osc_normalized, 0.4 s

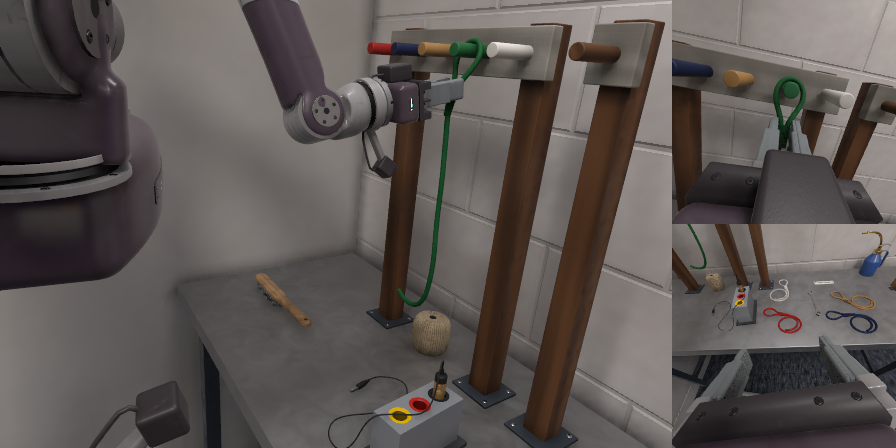R 195 -308 208, 83 14 -54, 23 -97 10, 94. L 555 41 516, 98 15 16, 15 -99 0, 17. Base. Camera 130 -563 546, 37 87 -32, 92 -38 5

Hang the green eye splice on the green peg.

[0.000, 0.000, 0.000, 0.000, 0.000, 0.000, -1.00, -0.002, -0.001, -0.003, 0.000, 0.000, 0.000, -0.32, 0.000, 0.000, 0.000]
